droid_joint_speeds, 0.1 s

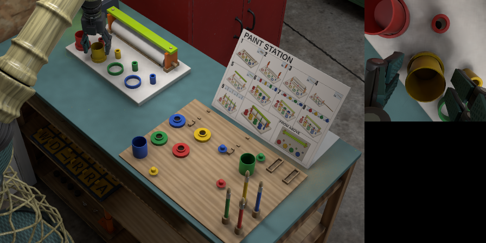R joints 124 -8 40 98 -45 -42 24, 656 176 77, -1 0 -100, 69 -72 0, 70. Torso joints 618. Base. Camera -153 -1259 1407, 44 51 -73, 76 -65 0

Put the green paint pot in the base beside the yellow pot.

[0.19, 0.15, 0.06, 0.11, 0.09, -0.11, -0.10, 0.37, -0.002, 0.000, 0.000, 0.00]
